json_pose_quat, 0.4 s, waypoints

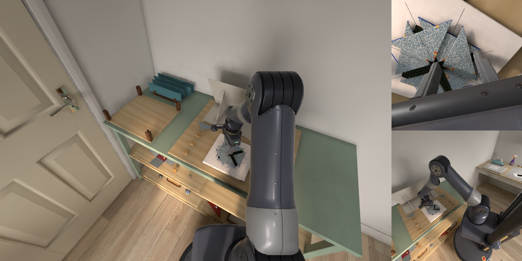R 548 44 40, -1 -1 -100, 94 34 -1, 56. Base. Head 5 49. Camera 19 161 751, 66 6 -75, 9 -100 0
{"arm": {"position": [0.548, 0.044, 0.040], "rotation": [0.002, -0.574, -0.819, 0.004], "gripper": 0.056}, "base": [0.000, 0.000, 0.000], "head": [0.095, 0.849]}

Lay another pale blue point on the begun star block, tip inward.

{"arm": {"position": [0.553, 0.048, 0.056], "rotation": [0.003, -0.583, -0.813, 0.003]}, "head": [0.093, 0.849]}
